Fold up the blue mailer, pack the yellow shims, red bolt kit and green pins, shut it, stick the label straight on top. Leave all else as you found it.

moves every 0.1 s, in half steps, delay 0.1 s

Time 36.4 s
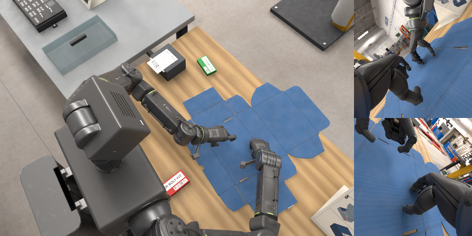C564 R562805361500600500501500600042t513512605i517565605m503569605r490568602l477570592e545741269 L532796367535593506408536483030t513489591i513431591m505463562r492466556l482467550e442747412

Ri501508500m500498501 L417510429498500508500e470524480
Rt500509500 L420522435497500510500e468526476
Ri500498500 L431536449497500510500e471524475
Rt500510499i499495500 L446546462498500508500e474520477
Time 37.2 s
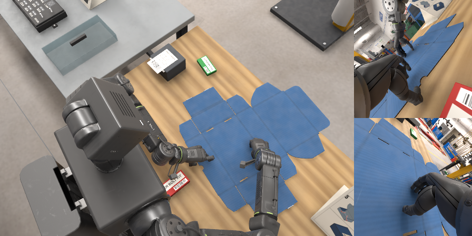C564 R562805361501600500501500600045t512510604i518569605m503568605r490568602l477570592e545741269 L512806351529596505406529483030t513489591i513431591m505463562r492466556l482467550e434754406

Rt501509499i500499500 L517506510
Rm500498500 L519504511t500501500
Rt501508500 L515504509
hold
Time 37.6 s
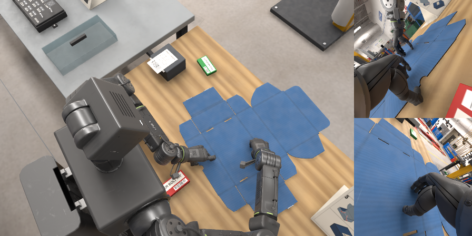C564 R562805361501600501501499600045t512510604i518569605m503568605r490568602l477570592e545741269 L514807352528596504406529483031t513490591i513431591m505463562r492466556l482467550e434754406

Rt501507500i500499500
Rt501508500 Lt499499500
R499530497
hold
Lt499498500
hold
L509502505
L509494505t499498499
L509492505t498498499
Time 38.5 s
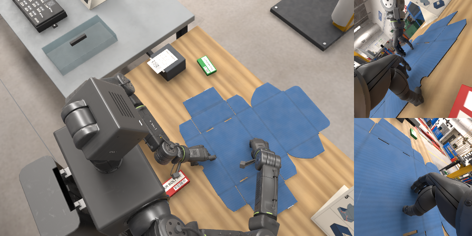C564 R562805361501600501501499600045t512510604i517569605m503567605r490568602l477570592e545741269 L514806352528596504406528483031t514491591i513431591m505463562r492466556l482467550e435754406

Rt501507500 L509492505t498497499
R499530495
hold
Ri500500501 Lt497496498
hold
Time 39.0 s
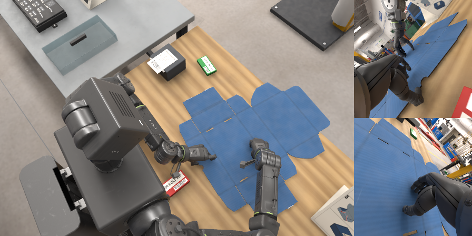C564 R562805361501600501501499600045t512510604i517569605m503567605r490568602l477570592e545741269 L514805353529596504406529483032t514491592i513431591m505463562r492466556l482467550e435754406

L509498505
L512484507502500497500t497496498
L515470509501500494500
R499530497 L519460511502500492500t497496498e508490514
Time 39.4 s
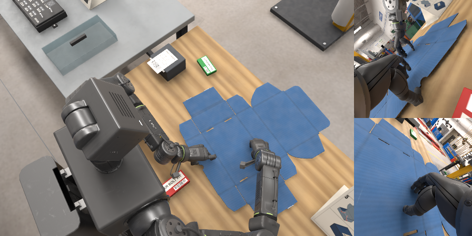C564 R562805361501600501501499600044t512511604i517570606m503566605r490568602l477570592e545741269 L514804353529596505406530483031t513491591i513431591m505463562r492466556l482467550e435754406

L522458513502500492500
L526458516501500494500t498496498
L523462512501500494500t502502500
L524464515501500494500
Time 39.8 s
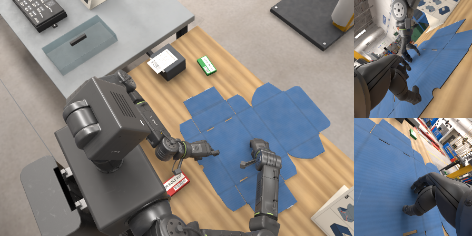C564 R562805361500600501501499600044t512511604i517570606m503566605r490568602l477570592e545741269 L517798354533594506407533483027t510487590i513431591m505463562r492466556l482467550e436752408

R498528496t500505500m500501500 L526468516501500494500t502503501
L521478512
hold
hold
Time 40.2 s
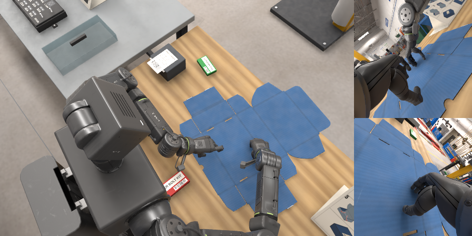C564 R562805361500600501501499600044t512511604i517570606m503566605r490568602l477570592e545741269 L521792356536593506408537484030t513490591i513431591m505463562r492466556l482467550e437751410

hold
Rt500506500
hold
L489514495499502502500
Rt501507500i500499500 L465534484499502506500
L451554477498502511500e478510489
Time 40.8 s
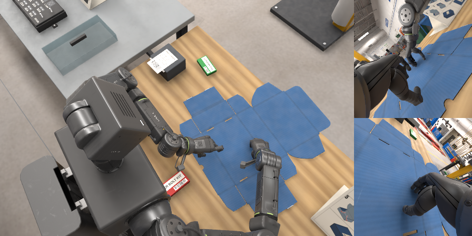C564 R562805361500600501501499600044t512511604i517570606m503566605r490568602l477570592e545741269 L520792356536593506408537484030t513490591i513431591m505463562r492466556l482467550e437751410

L451566477497502512500
L467566485497502512500
L485560491
L500544500
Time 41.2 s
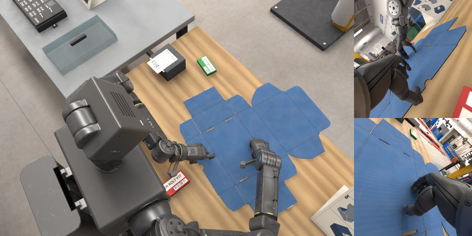C564 R562805361500600501501499600045t512511604i517570605m503566605r490568602l477570592e545741269 L512803352530595505406530485030t513490591i513431591m505463562r492466556l482467550e434753408

L509524505
L515510509
L517504510
L517504510
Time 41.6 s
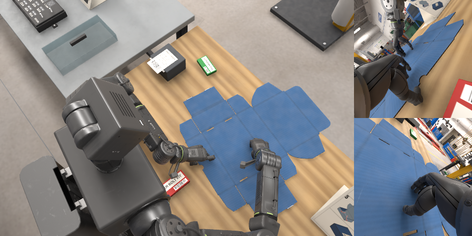C564 R562805361501600501501499600044t512511604i517570605m503567605r490568602l477570592e545741269 L513807353529596504406529485030t513490591i513431591m505463562r492466556l482467550e434754406

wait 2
Rt501507500m500499500
hold
R498530496 L509506505
L509504505
L509500505501500494500t499498500
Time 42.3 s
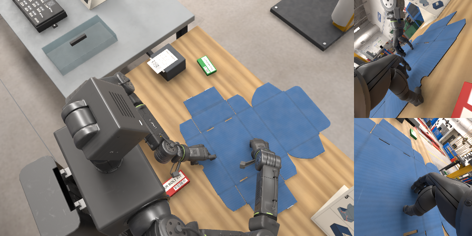C564 R562805361501600501501499600044t512511604i517570605m503566605r490568602l477570592e545741269 L514807353528596504405529485031t514491591i513431591m505463562r492466556l482467550e434754407

L509494505502500489500
L507488504503500488500t498498499
L507484504503500488500t498497499
hold
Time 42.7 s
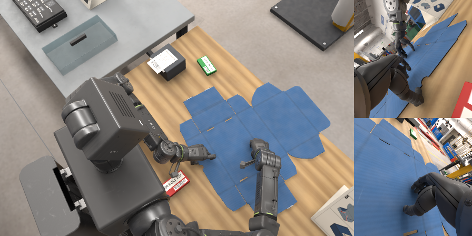C564 R562805361501600501501499600044t512511604i517570605m503566605r490568602l477570592e545741269 L514805353533594505407533485032t514492592i513431591m505463562r492466556l482467550e433754406

Lt497496498
hold
Lt497495498
hold
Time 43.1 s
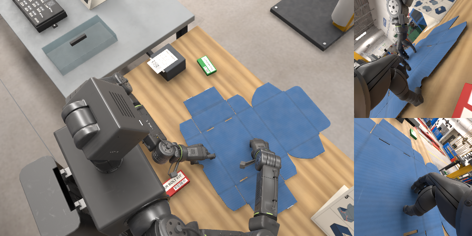C564 R562805361501600501501499600044t512511604i517570605m503566605r490568602l477570592e545741269 L514804353535593506408536485032t513491591i513431591m505463562r492466556l482467550e432754406

hold
L503500502499500502500e507498504
L500504500499500506500
L497506498498500511500
L495508497498500511500t498497498
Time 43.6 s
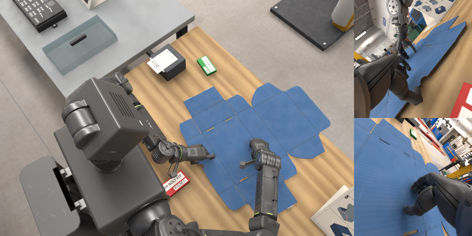C564 R562805361501600501501499600044t512511604i517570605m503566605r490568602l477570592e545741269 L513804353534594505407535485030t513489591i513431591m505463562r492466556l482467550e433754407

L497512498498500508500t499499499
L500516500t501502500
Rt501506500i501499500 L503514502t502503501
Lt502503501
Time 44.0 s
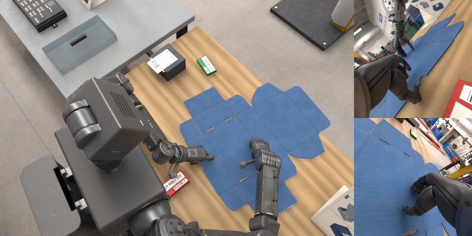C564 R562805361500600501501499600044t512511604i517570605m503566605r490568602l477570592e545741269 L512806352530595504406530485027t511487590i513431591m505463562r492466556l482467550e433754406

hold
L502504501t501502500
Rt501505500
Ri501500500 Lt501503500
Rm500501500 L503504502
Rt501504501 L509504505501500498500
